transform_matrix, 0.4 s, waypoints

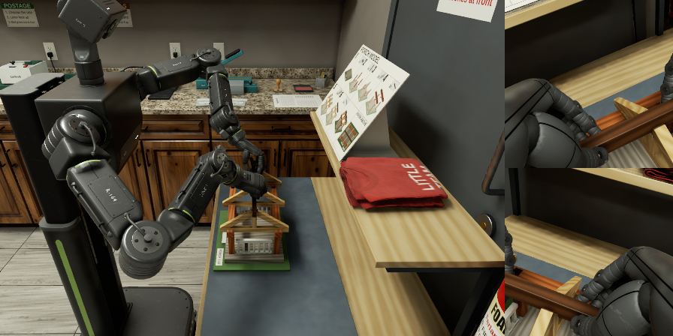R 488 -43 232, 5 49 -87, 100 -3 4, 7, tips 13 30 104, 18 50 107, 3 50 105, -9 34 56, -18 33 50. L 488 52 234, 1 -42 -91, -100 0 -1, 7, tips 13 -30 104, 18 -50 106, 3 -50 105, -8 -34 56, -18 -33 50. Base. Camera 481 -918 812, 0 87 -50, 100 0 0
right matrix: 0.009 0.999 0.047 0.488 0.874 -0.031 0.486 -0.043 0.487 0.037 -0.873 0.232; gripper: 0.007; thumb: 0.013 0.030 0.104; index: 0.018 0.050 0.107; middle: 0.003 0.050 0.105; ring: -0.009 0.034 0.056; little: -0.018 0.033 0.050
left matrix: -0.005 -1.000 0.009 0.488 -0.908 0.001 -0.419 0.052 0.419 -0.010 -0.908 0.234; gripper: 0.007; thumb: 0.013 -0.030 0.104; index: 0.018 -0.050 0.106; middle: 0.003 -0.050 0.105; ring: -0.008 -0.034 0.056; little: -0.018 -0.033 0.050
base: 0.000 0.000 0.000

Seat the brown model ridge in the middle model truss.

right matrix: 0.005 0.998 0.055 0.488 0.876 -0.031 0.482 -0.042 0.483 0.046 -0.874 0.231; gripper: 0.000; thumb: 0.013 0.042 0.100; index: 0.018 0.042 0.104; middle: 0.003 0.045 0.102; little: -0.018 0.033 0.051
left matrix: -0.006 -1.000 0.012 0.488 -0.906 0.000 -0.423 0.053 0.423 -0.014 -0.906 0.232; gripper: 0.000; thumb: 0.014 -0.045 0.099; index: 0.018 -0.041 0.104; middle: 0.004 -0.045 0.103; ring: -0.008 -0.033 0.055; little: -0.017 -0.033 0.050
